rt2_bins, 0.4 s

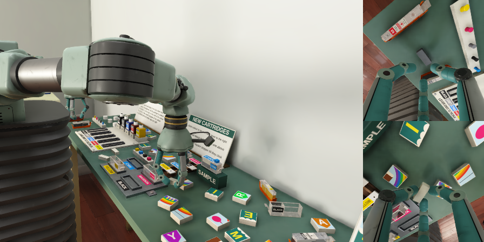R 424 -380 49, -1 -5 -100, -92 -39 3, 22, tips 0 -20 147, 16 10 146, -16 10 146. L 348 414 49, 0 -9 -100, 100 0 0, 32, tips 0 24 146, 21 -12 146, -21 -12 146. Base. Camera 64 -918 390, 55 79 -26, 83 -56 5

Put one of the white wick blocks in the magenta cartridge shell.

0 126 145 141 129 126 113 223 128 129 128 127 128 128 128 128 128 128 128 128 128 128 128 196 128 128 128 128 128 128 128 128 128 128 128 128
